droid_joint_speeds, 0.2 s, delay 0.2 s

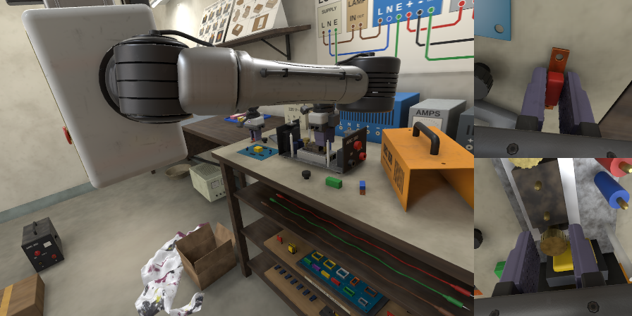R joints 78 18 -91 76 80 -83 147, 592 -62 87, 0 0 -100, 100 3 0, 32. L joints 66 43 -79 67 76 -78 27, 612 367 16, 0 0 -100, -6 100 0, 17. Torso joints 323. Base. Camera -65 -604 395, 46 81 -37, 83 -54 -16

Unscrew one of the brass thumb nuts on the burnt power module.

[0.00, 0.00, 0.00, 0.00, 0.00, 0.00, 0.00, 1.00, 0.00, 0.00, 0.00, 0.00, 0.00, 0.00, 0.00, 0.82, 0.000, 0.000, 0.000, 0.00]
